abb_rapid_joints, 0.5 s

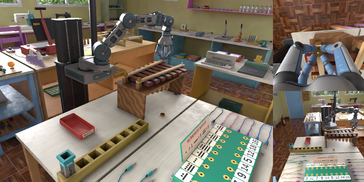R joints 3 -60 35 62 0 83 106, 478 387 255, 0 0 -100, 65 -76 0, 21, tips 0 -20 156, 20 0 157, 0 20 156, -20 0 156. Torso joints 567. Base. Camera 1201 -846 642, -56 71 -44, 77 63 5
MoveAbsJ [2.7,-60.1,34.7,61.9,0.3,83.4,106.5], vmax, fine, tool0;
g_MoveTo 21.3;
Set_thumb [0.0,-20.2,156.0];
Set_index [20.2,0.0,156.6];
Set_middle [0.0,20.0,156.3];
Set_ring [-20.0,0.0,156.3];
Set_torso [566.6];
Set_base [0.0,0.0,0.0];

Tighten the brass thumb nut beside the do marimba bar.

MoveAbsJ [2.0,-59.5,34.1,62.7,0.6,83.0,117.8], vmax, fine, tool0;
g_MoveTo 6.8;
Set_thumb [0.0,-7.3,150.0];
Set_index [-1.7,0.0,145.6];
Set_middle [-1.0,0.0,145.3];
Set_ring [0.0,0.0,145.3];
